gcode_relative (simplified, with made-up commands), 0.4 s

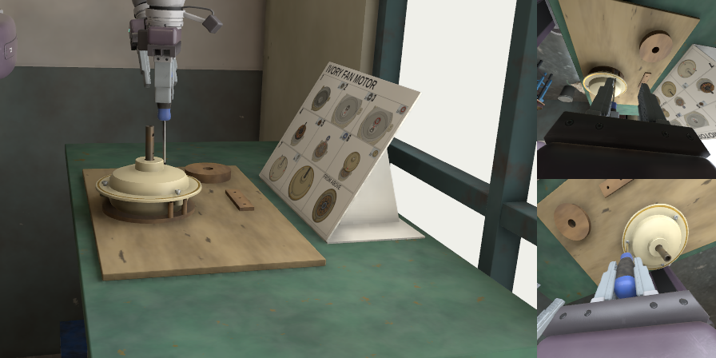R 402 74 1025, 0 1 -100, -27 -96 -1, 27. L 418 233 1029, 8 -44 -89, 100 0 9, 42. Base. Camera 199 -1208 1238, 29 92 -27, 96 -29 6

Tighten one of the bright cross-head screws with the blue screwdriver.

T1 G91 G1 X2.2 Y-0.4 Z-2.8 A0.1 B0.5 C-36.2 S0.0
